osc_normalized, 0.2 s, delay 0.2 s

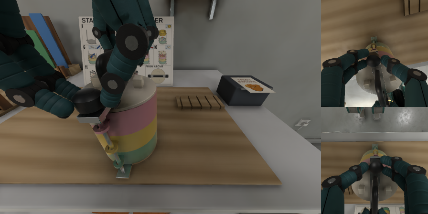R 281 67 184, 0 0 -100, -4 100 0, 22, tips 0 -19 145, 12 18 146, -12 21 147. L 428 61 183, 0 0 -100, -30 -95 0, 21, tips 0 19 145, 12 -18 146, -12 -20 147. Base. Head 0 37. Camera 195 0 233, 80 0 -60, 0 -100 0

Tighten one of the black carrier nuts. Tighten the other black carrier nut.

[0.006, -0.001, 0.001, 0.001, -0.006, 0.512, 0.64, 0.000, 0.000, 0.000, 0.000, 0.000, 0.000, 0.000, -0.006, -0.001, 0.002, 0.006, 0.000, 0.000, 0.000, 0.510, 0.66, 0.000, 0.000, 0.000, 0.000, -0.006, 0.001, 0.000, 0.000, 0.000, 0.000, 0.000, 0.000, 0.000, 0.000]
